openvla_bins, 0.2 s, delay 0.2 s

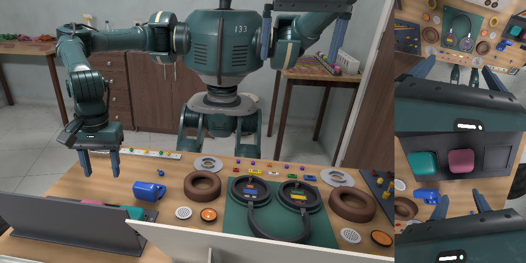R -226 94 625, -1 89 46, -100 -2 0, 56. L 186 -143 489, -1 88 47, -99 -9 15, 110. Base. Camera 1268, 1 -88 -47

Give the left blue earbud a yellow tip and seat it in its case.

139 113 158 128 108 120 107 128 128 128 128 128 128 255 128 128 128
